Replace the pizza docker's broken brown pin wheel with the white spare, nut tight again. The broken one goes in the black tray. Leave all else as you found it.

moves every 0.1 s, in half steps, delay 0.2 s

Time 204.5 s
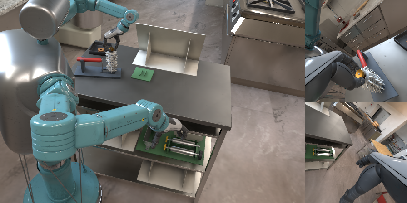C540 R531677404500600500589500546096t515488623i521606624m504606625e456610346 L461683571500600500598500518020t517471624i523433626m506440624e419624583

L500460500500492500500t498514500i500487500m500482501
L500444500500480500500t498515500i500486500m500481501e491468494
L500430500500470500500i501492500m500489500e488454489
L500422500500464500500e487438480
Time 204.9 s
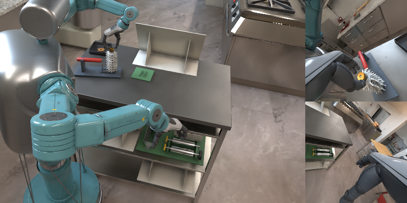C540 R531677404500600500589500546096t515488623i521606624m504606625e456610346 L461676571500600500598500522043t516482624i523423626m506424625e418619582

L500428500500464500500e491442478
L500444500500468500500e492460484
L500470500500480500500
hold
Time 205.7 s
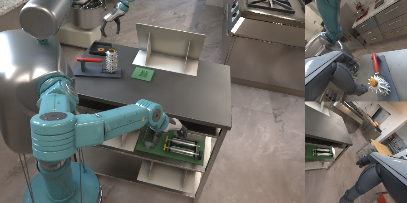C540 R531677404500600500589500546096t515488623i521606624m504606625e456610346 L461659571500600500586500551057t515489624i524417626m506417625e415607578

hold
hold
hold
hold
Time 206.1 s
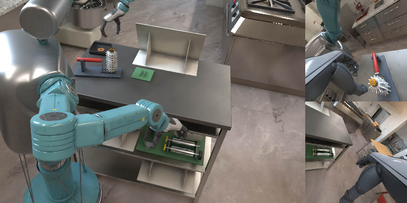C540 R531677404500600500589500546096t515488623i521606624m504606625e456610346 L461659571500600500586500550057t515489624i524417626m506417625e415607578

hold
hold
hold
hold
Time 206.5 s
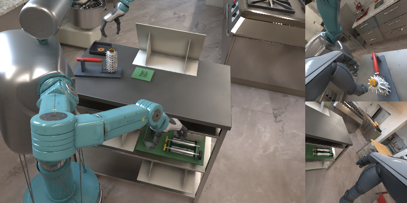C540 R531677404500600500589500546096t515488623i521606624m504606625e456610346 L461659571500600500586500550057t515489624i524417626m506417625e415607578

done
